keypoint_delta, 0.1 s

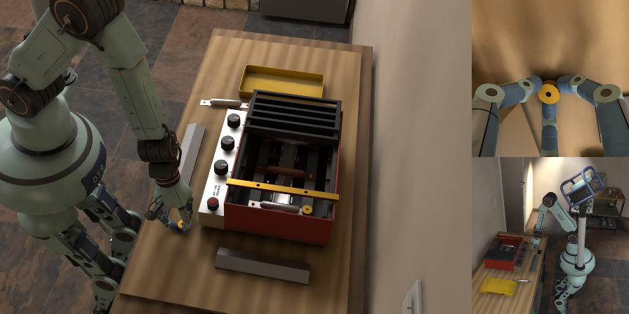R -138 1086 666, 15 97 -22, -53 26 80, 21, tips 0 -19 147, 16 8 146, -17 8 146. Base. Camera 1954, 0 77 63, 100 0 0

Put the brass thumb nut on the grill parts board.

R501501499502499496497502504t500497500i503502500m497502500 B500500500
